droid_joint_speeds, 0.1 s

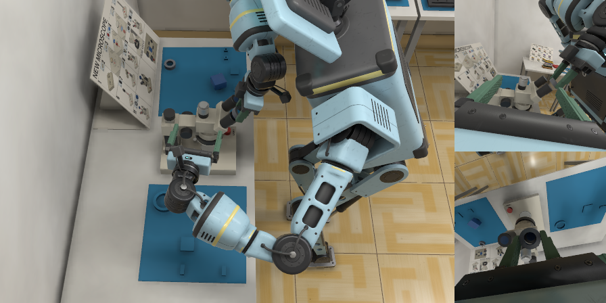R joints 147 -7 -97 111 -81 80 -64, 335 92 278, 32 -4 -95, 3 100 -3, 39. L joints 67 56 -37 101 -32 72 -75, 451 187 307, -17 -98 -8, -98 17 0, 110. Torso joints 411. Base. Camera 370 1084 1585, 0 -55 -84, -100 -1 1

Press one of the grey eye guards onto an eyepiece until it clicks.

[-0.06, 0.01, -0.08, -0.02, -0.07, -0.04, -0.03, 1.00, 0.00, -0.01, 0.00, -0.01, 0.00, 0.00, 0.00, 0.00, 0.000, 0.000, 0.000, 0.00]
